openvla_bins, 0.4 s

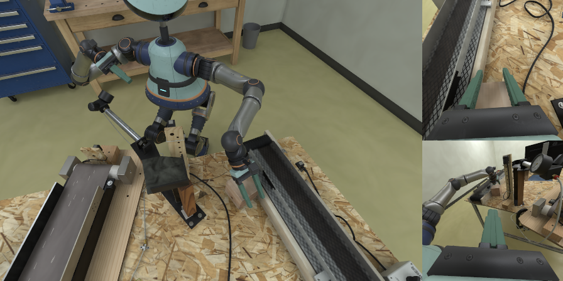R -335 -245 801, 77 62 -13, -63 75 -19, 0. L 153 203 683, 39 88 27, -82 46 -34, 46. Camera 1509, 2 -59 -80

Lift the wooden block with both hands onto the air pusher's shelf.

158 158 119 120 126 130 2 110 100 147 127 108 99 146
